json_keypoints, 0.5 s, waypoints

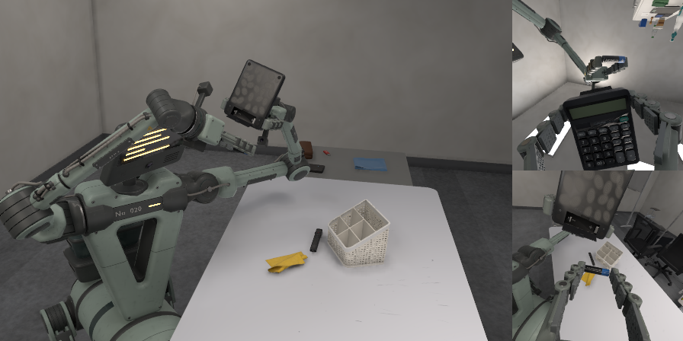R 433 117 403, -23 83 -51, 96 27 0, 49. L 369 178 452, 51 -84 21, 85 44 -28, 103. Camera 1389 -509 789, -76 54 -36, 57 82 2
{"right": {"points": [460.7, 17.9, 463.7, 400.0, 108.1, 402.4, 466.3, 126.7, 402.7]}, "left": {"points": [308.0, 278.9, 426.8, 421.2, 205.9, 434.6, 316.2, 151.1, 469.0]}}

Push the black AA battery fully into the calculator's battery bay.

{"right": {"points": [450.8, 27.0, 522.9, 378.7, 117.9, 480.7, 432.4, 136.2, 468.4]}, "left": {"points": [308.2, 279.3, 427.1, 417.3, 204.1, 436.2, 320.2, 153.3, 467.5]}}
